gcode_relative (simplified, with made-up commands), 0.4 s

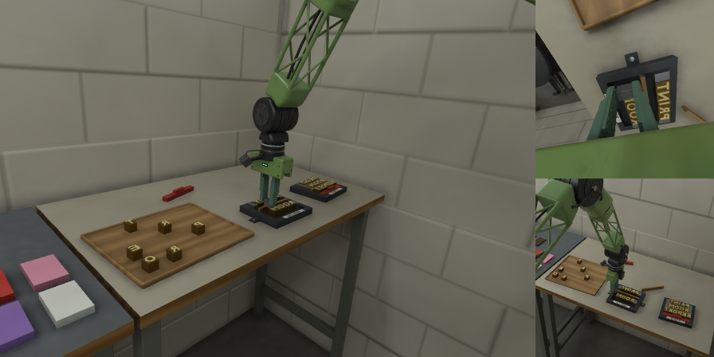R 918 -115 55, 0 0 -100, 100 -1 0, 24. Base. Camera 370 531 395, 62 -72 -30, -74 -67 8

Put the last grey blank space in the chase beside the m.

G91 G1 X-0.8 Y-3.7 Z-18.4 A0.0 B0.0 C0.0 S12.7
